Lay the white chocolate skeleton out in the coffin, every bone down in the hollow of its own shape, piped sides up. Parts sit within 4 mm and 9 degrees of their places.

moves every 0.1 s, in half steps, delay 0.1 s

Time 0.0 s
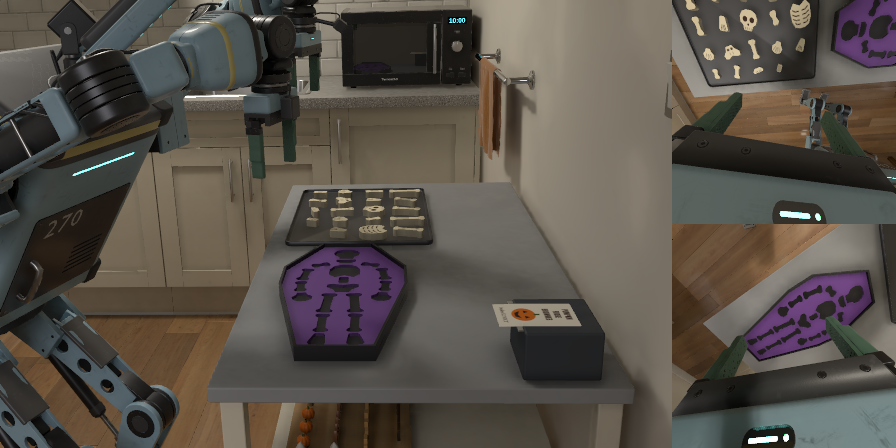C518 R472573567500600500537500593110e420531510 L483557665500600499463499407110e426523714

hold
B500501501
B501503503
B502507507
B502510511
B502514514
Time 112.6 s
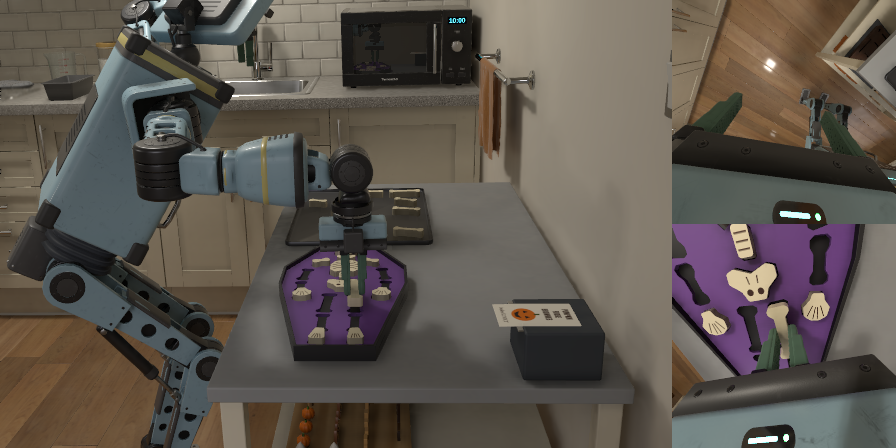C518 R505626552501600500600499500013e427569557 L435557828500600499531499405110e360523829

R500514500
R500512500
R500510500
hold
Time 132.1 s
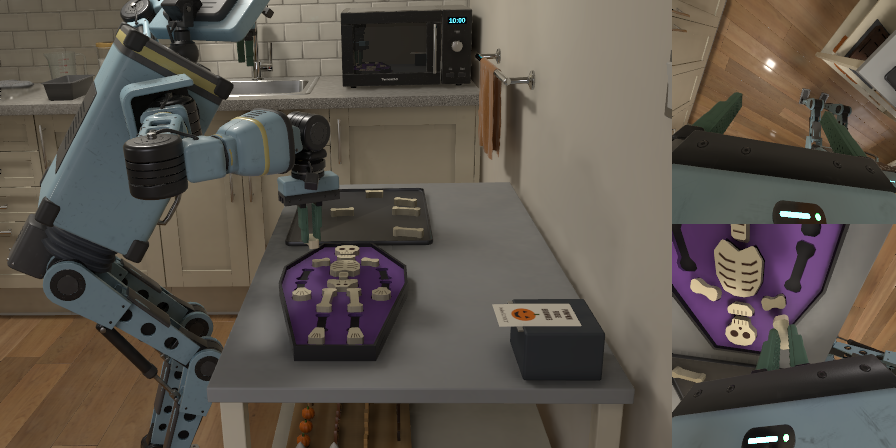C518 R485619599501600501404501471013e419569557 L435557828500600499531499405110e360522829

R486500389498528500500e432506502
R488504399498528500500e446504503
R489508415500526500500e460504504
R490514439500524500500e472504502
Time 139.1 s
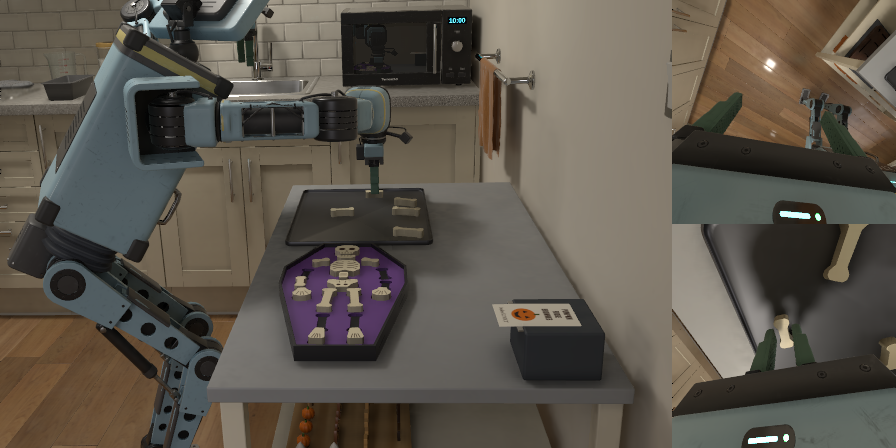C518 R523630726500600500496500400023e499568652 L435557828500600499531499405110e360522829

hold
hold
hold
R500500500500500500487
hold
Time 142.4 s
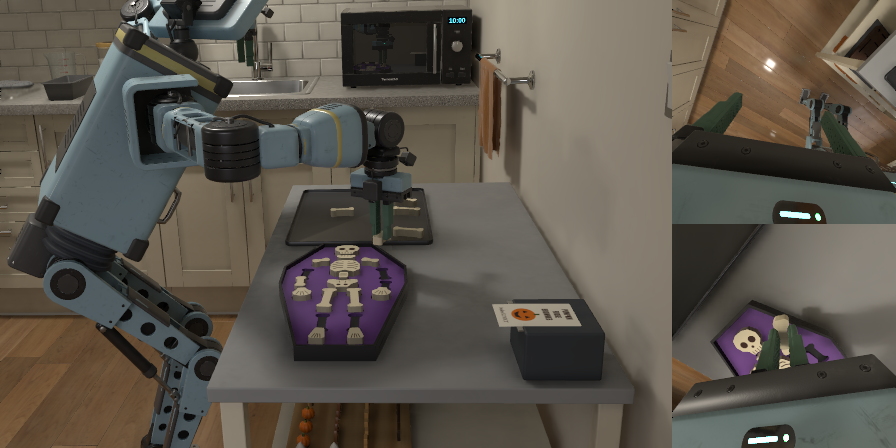C518 R520620602500600501588500453013e452564564 L435557828500600499531499405110e360521829

R496500392498472502500
R498500394500472500500e465506486
R498504404500472500500e471508488
R497508418500472500500e480504493
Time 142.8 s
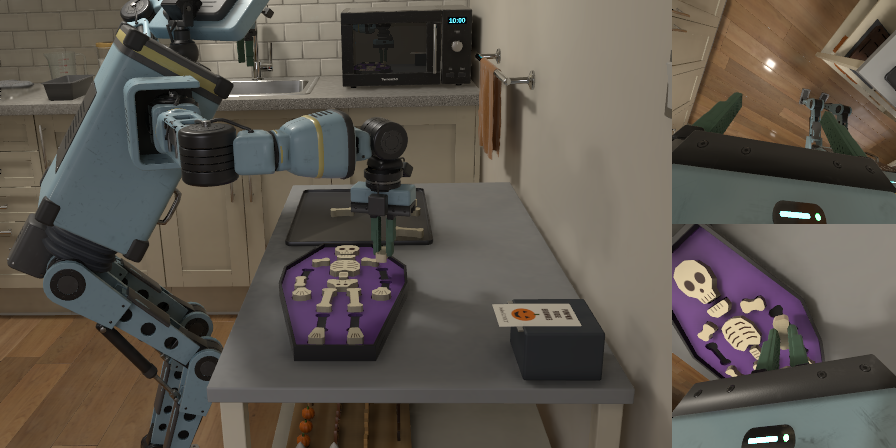C518 R520620581500600501595501470013e445565562 L435557828500600499531499405110e360522829

R499512440498474500500e488500495
R500518462498478500500e494502498
R499514480498486500500
R498506492500494500500
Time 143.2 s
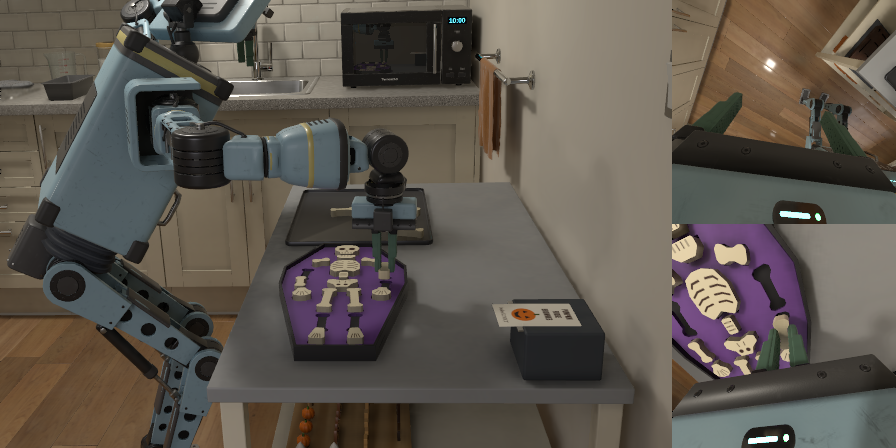C518 R519623570499600500599501488013e442566561 L435557828500600499531499405110e360522829

hold
hold
hold
R502506502500500498500
R502514502
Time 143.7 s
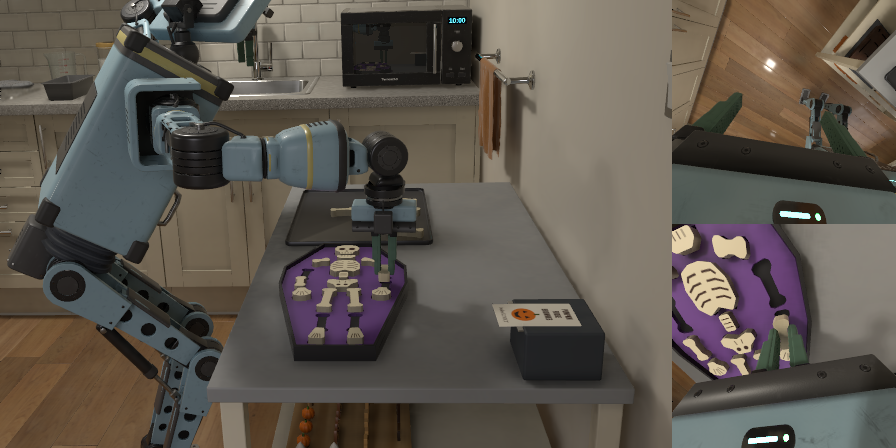C518 R519624570500600500599500489013e442566561 L435557828500600499531499405110e360522829

R502516500
R502516500
R500516500
R500514500
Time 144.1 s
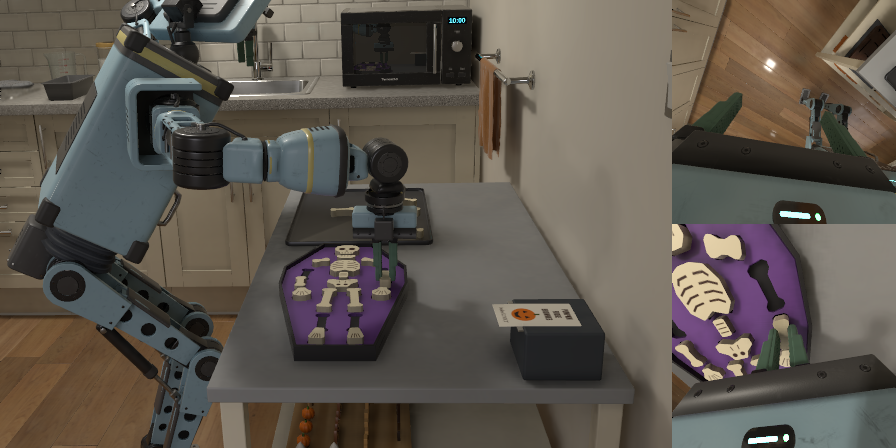C518 R520627570500600500599500488013e443566561 L435557828500600499531499405110e360522829

R500510500
R500508500
hold
hold
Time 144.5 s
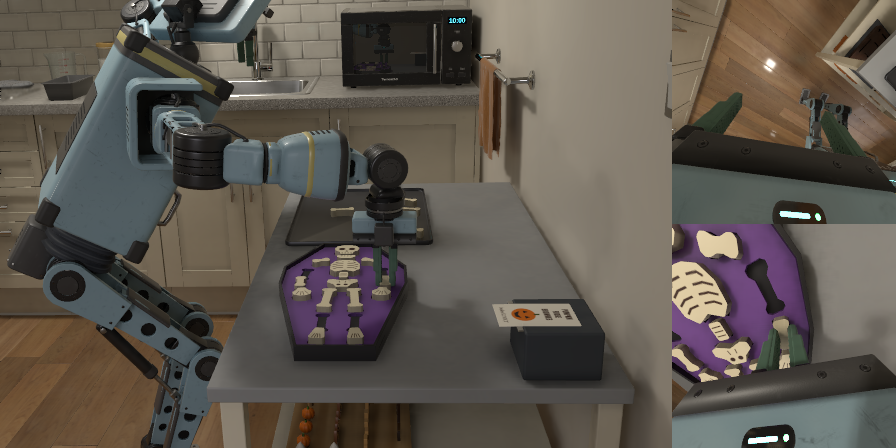C518 R520629570500600500599500488013e443566561 L435557828500600499531499405110e360522829

R500502500500500500510
R500502500500500500505
hold
hold
R500496500
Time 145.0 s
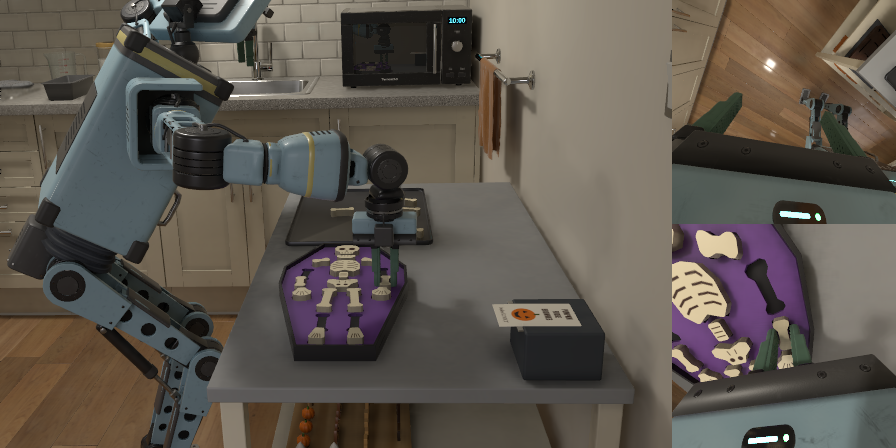C518 R520629570500600500599500488018e443566561 L435557828500600499531499405110e360522829

R500484500
R500472504
R497460520500508500500
R494454542500520500500
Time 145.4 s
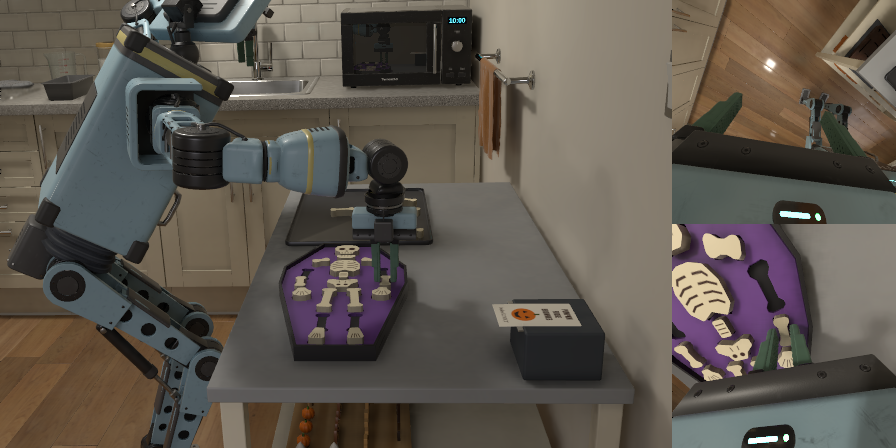C518 R520625570500600500599500488018e442566561 L435557827500600499531499405110e360522829

R490466572500528500500
R486482595500530500500
R486494605500532500500
R484498609502534500500
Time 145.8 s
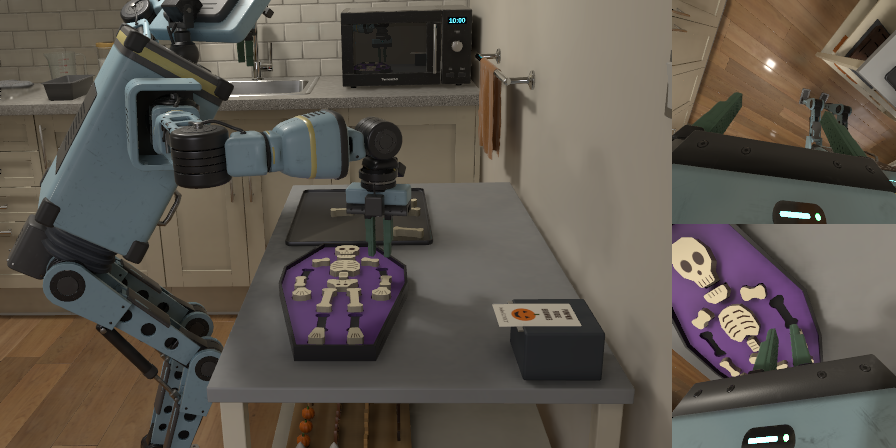C518 R517619587501600500595499468018e444565561 L435557828500600499531499405110e360522829

R484500609502534500500
R484500609500532500500
R484500609500532500500
R486500609502534500500
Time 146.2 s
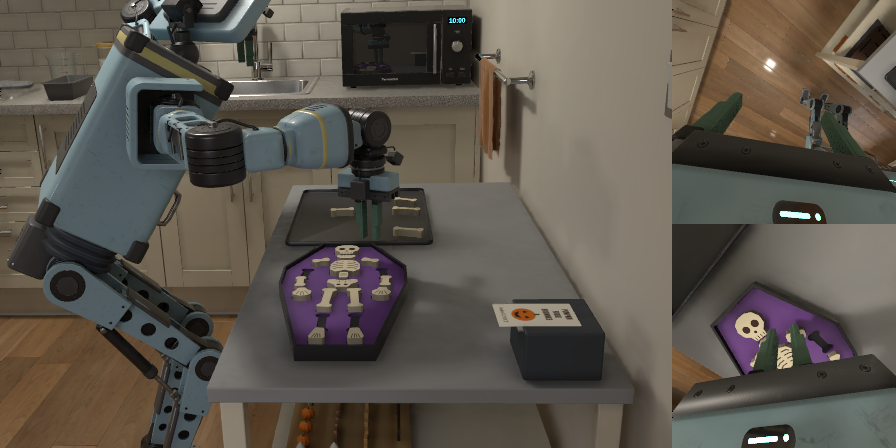C518 R513619610501600500584499446018e452566564 L435557827500600499531499405110e360522829

R486500609502534500500e560500532
R484500609500532500500e564498538
R484500609500532500500e566498542
R484502609502534500500
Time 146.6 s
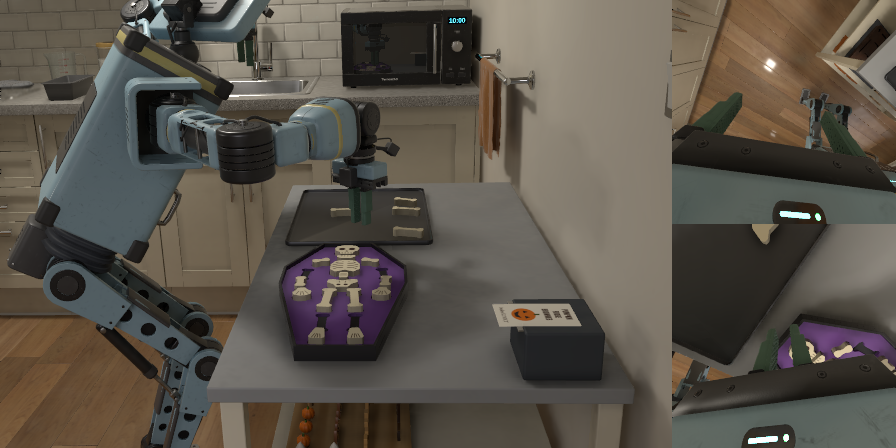C518 R510619634501600499569499427018e466566573 L435557827500600500531499405110e360522829

R486500609502534500500
R484500609500534500500
R484500609500534500500
R484500609502534500500
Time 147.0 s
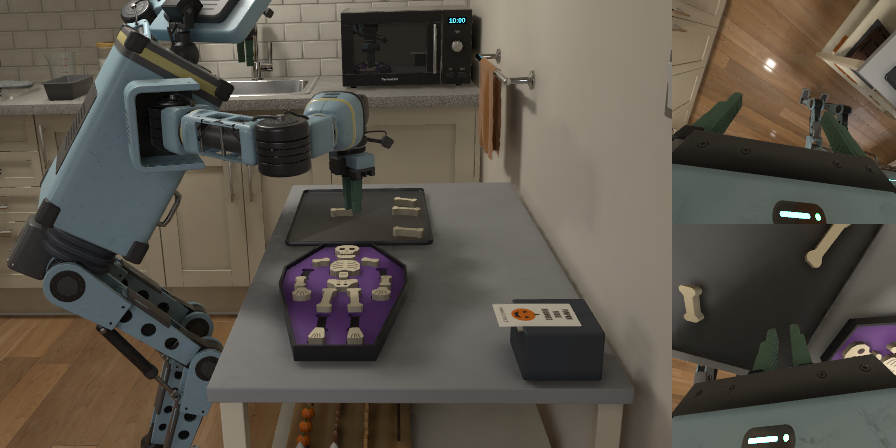C518 R506619658501600499548499412018e481567587 L435557827500600500531499405110e360522829

R484500607502532500500e559498588
R486504601502532500500e551496587
R489510588500534500500
R490520570500532500500
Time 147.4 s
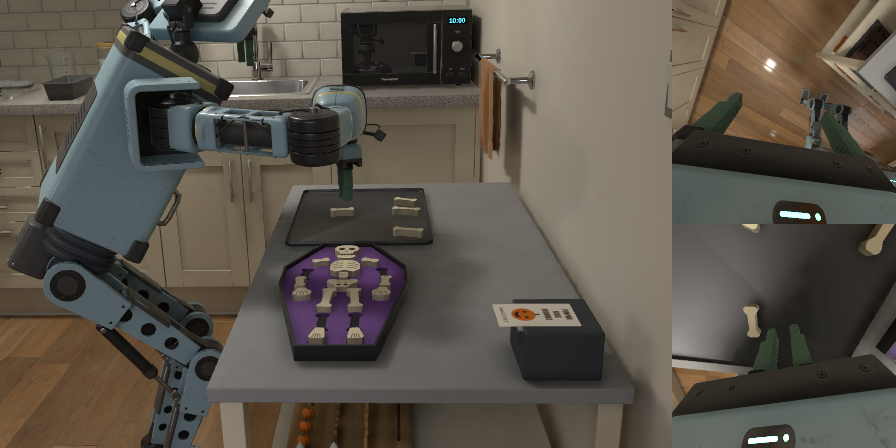C518 R503619680500600500525499403018e492567605 L435557828500600500531499405110e360522829

R493522544502528500500
R497522522502522500500
R500512508
hold
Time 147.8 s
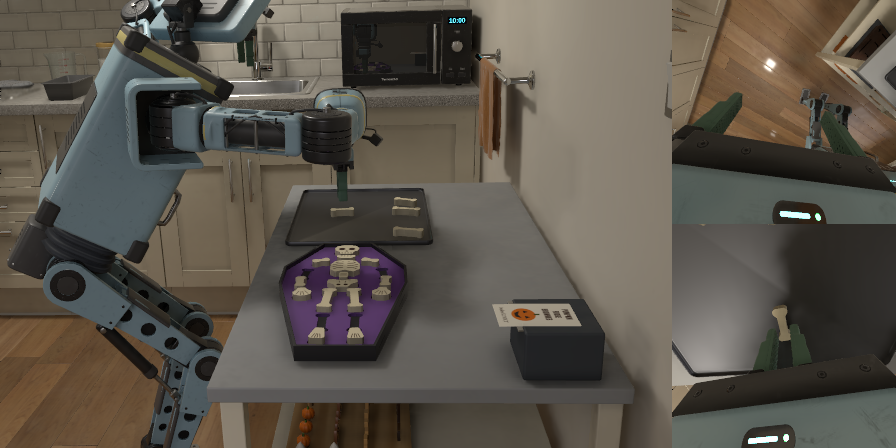C518 R501624688500600500507500400018e495569611 L435557827500600499531499405110e360522829

R500500500500500500500
hold
R500502500500500500503
R500512500
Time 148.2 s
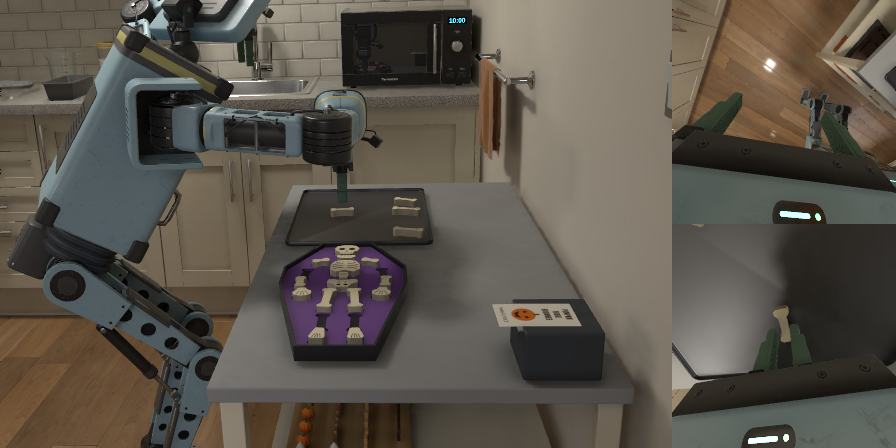C518 R501624688500600500507500400021e495570611 L435557828500600499531499405110e360522829

R498522500
R498526500
R500526500
R500520500500502500500
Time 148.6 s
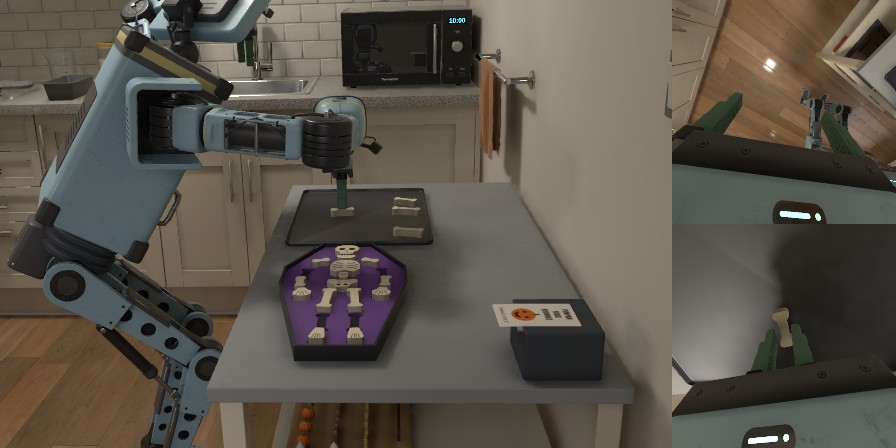C518 R501629688500600500507500400021e494572611 L435557828500600499531499405110e360522829

R500514500
R500506500
hold
hold
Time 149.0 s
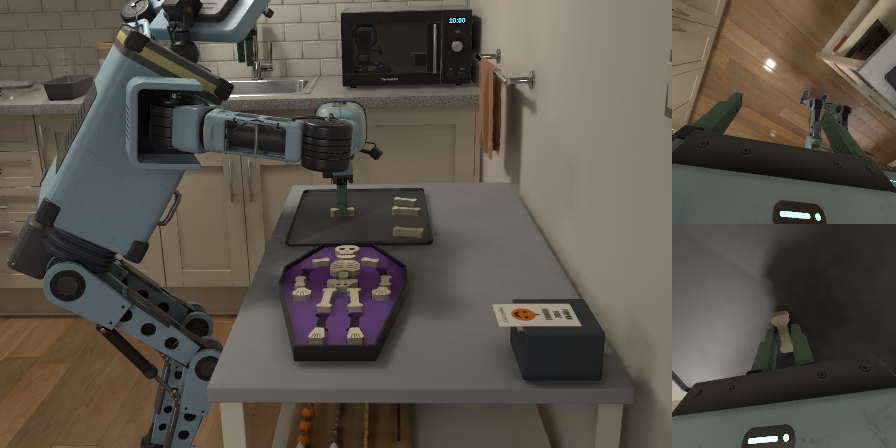C518 R501631688500600500506500400021e494573611 L435557828500600499531499405110e360522829

R500500500500500500488
hold
hold
hold
R500492500
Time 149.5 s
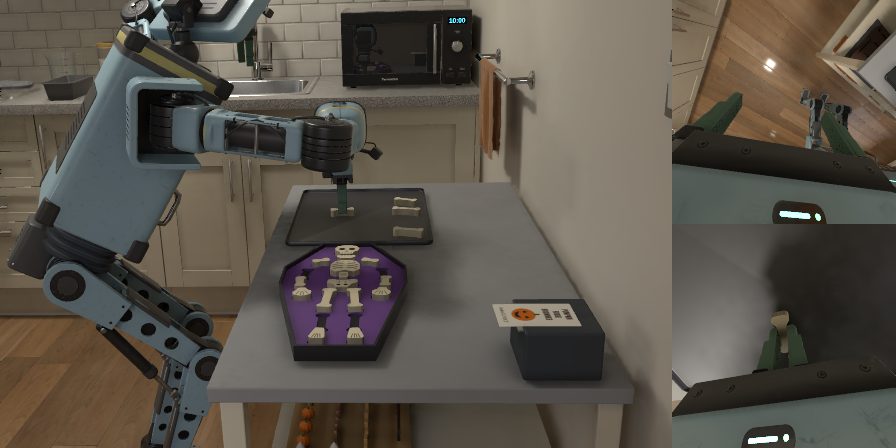C518 R501631688500600500506500400011e494573611 L435557828500600499531499405110e360522829

R500480500500500500497
R498466492500494500500
R495456476500484500500
R491458449500476500500e481472451
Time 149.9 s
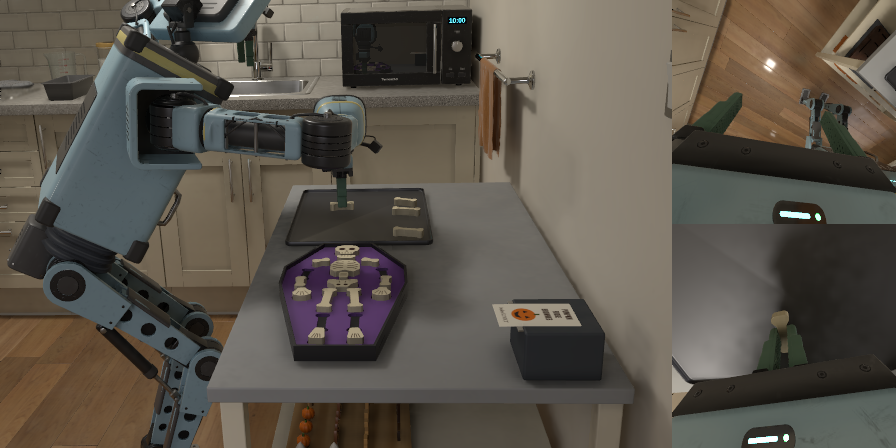C518 R501626687500600500509500400011e494571610 L435557828500600499531499405110e360522829

R487470421500470500500
R482484403500468500500
R480494399500466500500
R480500397500466502500
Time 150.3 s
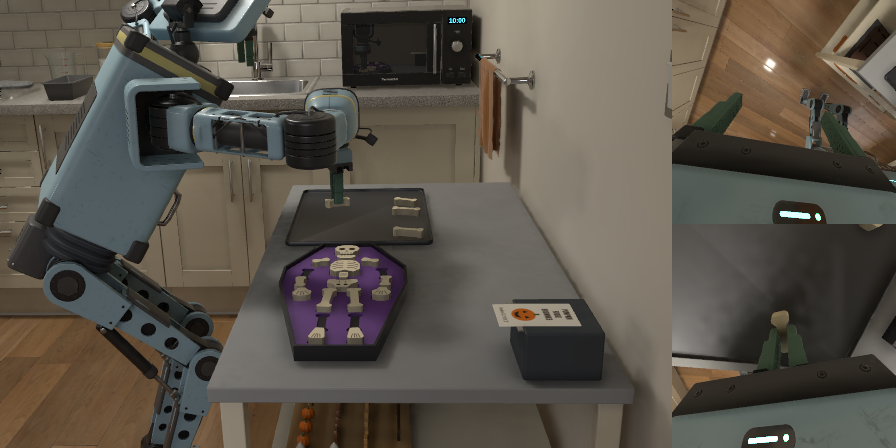C518 R497620667501600500534500406011e484567590 L435557827500600499531499405110e360522829

R480500395500466502500
R480500395498466500500
R480500397498466500500
R480500397498466502500
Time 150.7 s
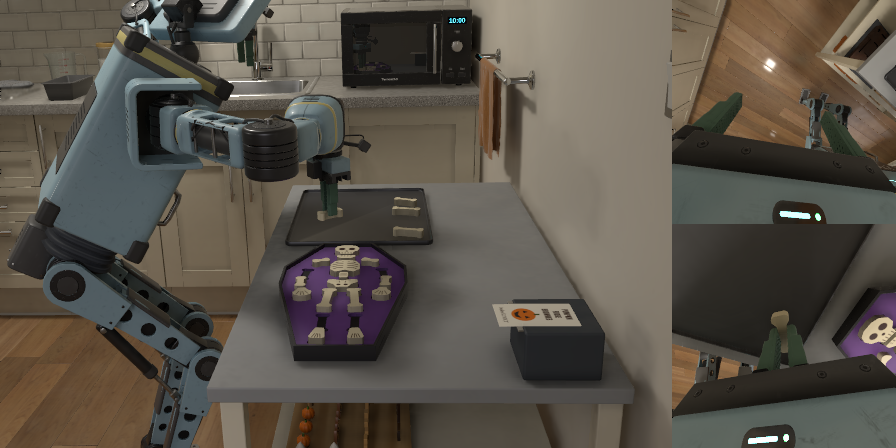C518 R493620645501600500557500418011e465567572 L435557827500600499531499405110e360522829

R480500395500466502500
R480500395500466500500
R480500397500466500500
R480500397498466500500e398496468
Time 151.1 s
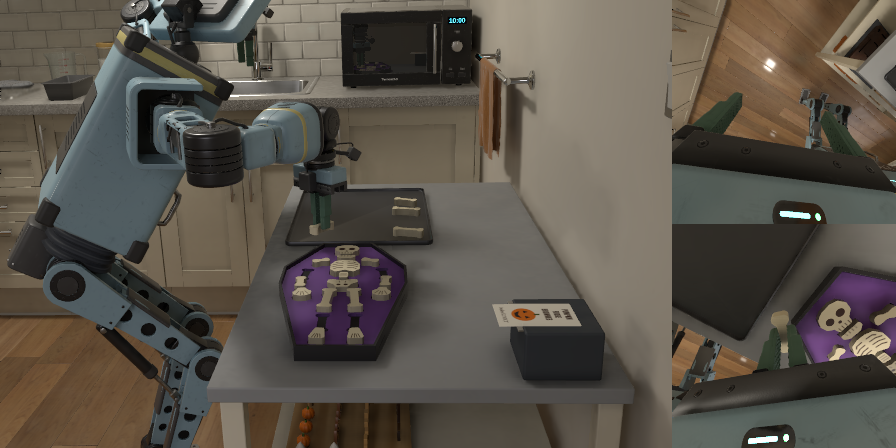C518 R489620622500600501575500434011e441565560 L435557827500600499531499405110e360522829

R482500397498466502500e399502474
R482500397500466502500
R482500399500466500500
R481504411498466500500
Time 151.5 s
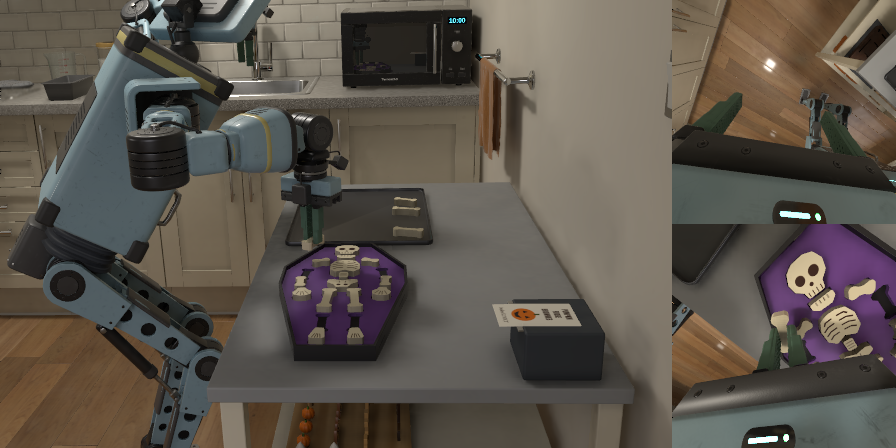C518 R485620600500600501589500455011e420564557 L435557827500600499531499405110e360522829

R484508425498466500500
R491514445500468500500e466502502
R496516466500474500500
R497512484500484500500
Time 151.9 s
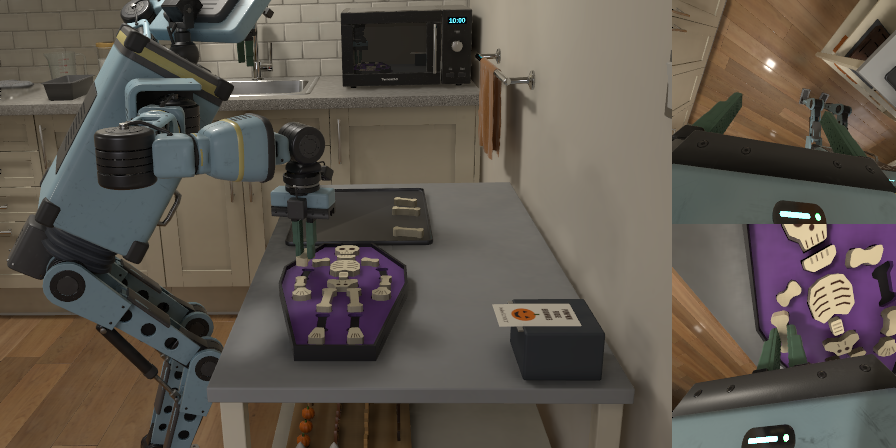C518 R483623587500600500597500477011e412564557 L435557828500600499531499405110e360522829

R498506494498494500500
R500502498498498500500
hold
R500500500
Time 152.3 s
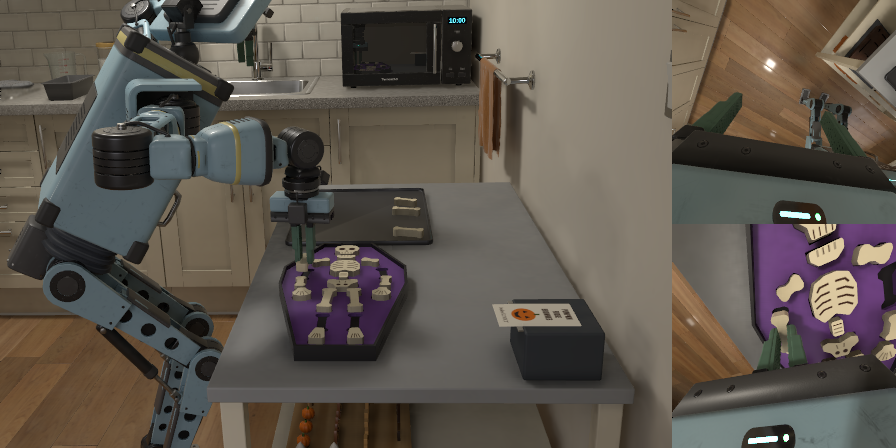C518 R483623586500600500598500480011e411564557 L435557828500600499531499405110e360522829

R500504500
R500510500
R500514500502498500500
R500516500
R500516500
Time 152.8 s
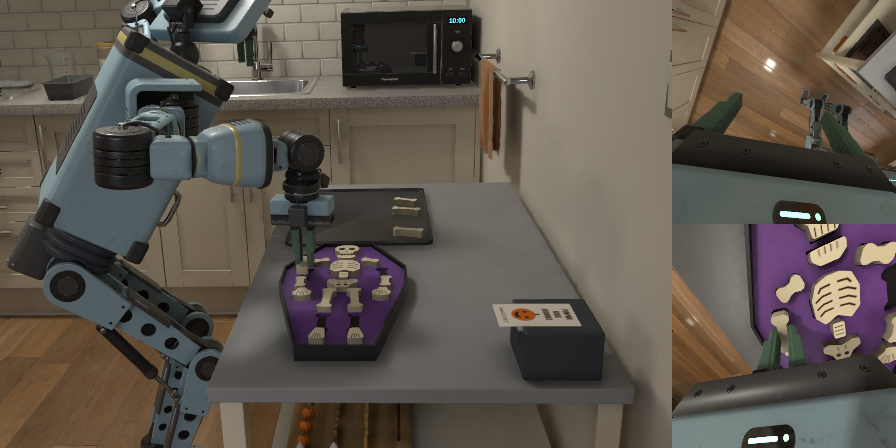C518 R483626586500600500598500481011e411564557 L435557828500600499531499405110e360522829

R500514500
R500510500
R500508500
R500506500
